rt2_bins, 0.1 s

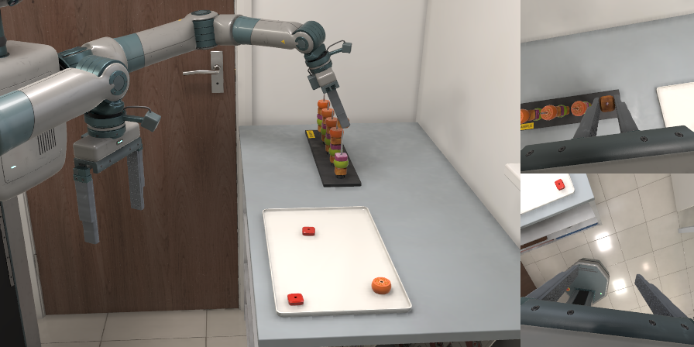R 486 -191 1075, 0 0 -100, 0 -100 0, 128. L 643 664 1006, 36 19 -91, 46 -89 0, 32. Base. Camera 1161 -1058 1644, -37 83 -41, 91 41 0

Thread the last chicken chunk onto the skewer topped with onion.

0 128 128 128 128 128 128 0 127 128 125 128 128 128 196 128 128 128
